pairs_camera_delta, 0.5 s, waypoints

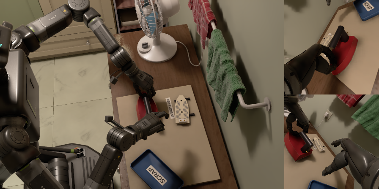R 50 128 1355, 34 32 88, 67 -75 1, 96, tips 15 -12 123, 24 105 124, 6 106 125, -10 40 66, -22 39 60. L 9 3 1552, 6 57 82, -89 -34 30, 22, tips 15 -30 123, 24 -66 125, 6 -66 124, -10 -40 64, -21 -39 58. Camera 1343, -6 -58 -82

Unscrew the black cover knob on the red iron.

R: position x=+0 y=+0 z=+0 rotation rx=-0.1 ry=+0.3 rz=-0.3 thumb thumb_x=+0 thumb_y=+0 thumb_z=+0 index index_x=-1 index_y=+0 index_z=+0 middle middle_x=+0 middle_y=+0 middle_z=+0 ring ring_x=+0 ring_y=+0 ring_z=+0 little little_x=+0 little_y=+0 little_z=+0 | L: position x=+1 y=+0 z=+0 rotation rx=-3.8 ry=-31.6 rz=-44.8 grip=-15 thumb thumb_x=+1 thumb_y=-3 thumb_z=+0 index index_x=-1 index_y=+3 index_z=+0 middle middle_x=+0 middle_y=+2 middle_z=+0 ring ring_x=+0 ring_y=+0 ring_z=-4 little little_x=+0 little_y=-1 little_z=-4
